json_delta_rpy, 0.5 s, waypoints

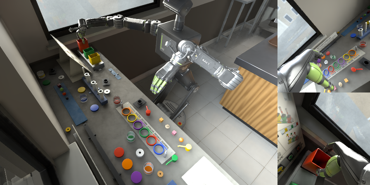R 534 -685 150, -3 0 -100, 6 -100 0, 53, tips 16 10 124, 24 78 125, 7 78 125, -10 43 56, -22 42 50. L 423 327 349, 0 0 -100, -100 1 0, 96, tips 15 12 123, 21 -106 124, 4 -106 125, -13 -107 122, -28 -104 102. Base. Camera 868 788 962, -38 -57 -73, -84 55 1

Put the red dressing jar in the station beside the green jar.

{"right": {"position": {"x": 0.3, "y": 2.4, "z": -6.4}, "rotation": {"roll": 0.5, "pitch": -0.1, "yaw": 0.0}, "grip": 0.39, "thumb": {"thumb_x": 0.7, "thumb_y": 21.2, "thumb_z": -2.8}, "index": {"index_x": -1.2, "index_y": -12.0, "index_z": -1.8}, "middle": {"middle_x": -1.0, "middle_y": -10.0, "middle_z": -3.0}, "ring": {"ring_x": -0.1, "ring_y": 0.2, "ring_z": -0.1}, "little": {"little_x": 0.4, "little_y": 0.0, "little_z": -0.1}}, "left": {"position": {"x": 0.1, "y": 0.1, "z": -0.1}}, "base": {"forward": 0.0, "left": 0.2, "turn_left": 0.0}}
